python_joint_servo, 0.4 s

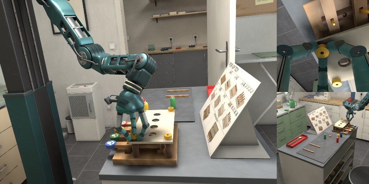R joints 29 32 60 -38 -104 -74, 442 -272 110, 1 0 -100, 77 64 1, 20, tips 0 -20 152, 15 9 151, -16 9 151. Torso joints 827. Base. Camera 612 -959 466, -19 94 -28, 98 17 -10
arm.servo_j([0.503, 0.553, 1.044, -0.658, -1.820, -1.288])
arm.gripper.move(0.020)
arm.move_thumb(0.000, -0.020, 0.152)
arm.move_index(0.015, 0.009, 0.151)
arm.move_middle(-0.016, 0.009, 0.151)
torso.move(0.827)
base.move(0.000, 0.000, 0.000)

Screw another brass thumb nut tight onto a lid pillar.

arm.servo_j([0.527, 0.649, 0.871, -0.556, -1.950, -0.969])
arm.gripper.move(0.021)
arm.move_thumb(0.000, -0.021, 0.152)
arm.move_index(0.016, 0.008, 0.151)
arm.move_middle(-0.017, 0.009, 0.151)
